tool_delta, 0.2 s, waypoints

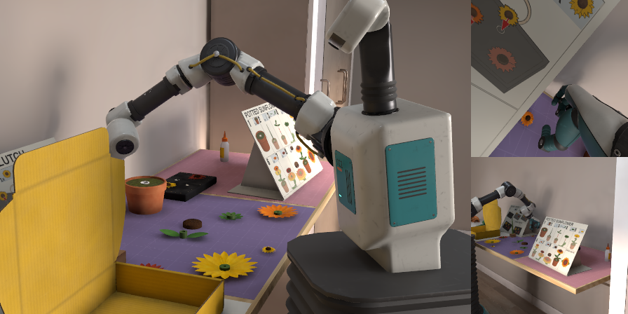R -368 506 1462, 1 100 2, -93 0 36, 27, tips 16 18 107, 16 76 108, 6 43 74, -10 40 66, -22 39 59. Base. Camera 573, 0 24 97, 100 -2 0

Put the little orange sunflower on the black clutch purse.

R518496513500502494500t500500500i500500500m500500500r500500500l501500499 B500500500
